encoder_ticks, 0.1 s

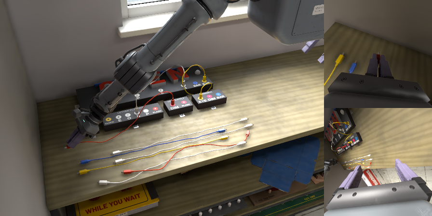R joints -53 50 34 132 -73 -5 -70, 209 -319 240, 13 51 -85, -18 -83 -53, 94. L joints -6 50 -26 62 -6 -61 -46, 267 714 22, -8 74 -67, 99 15 5, 11. Torso joints 627. Base. Camera -693 687 897, 74 -27 -62, -34 -94 0
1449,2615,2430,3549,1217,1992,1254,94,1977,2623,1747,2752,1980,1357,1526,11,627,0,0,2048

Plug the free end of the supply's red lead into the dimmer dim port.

1448,2615,2432,3549,1216,1992,1254,94,1835,2632,1959,2937,1887,1290,1588,0,627,0,0,2048
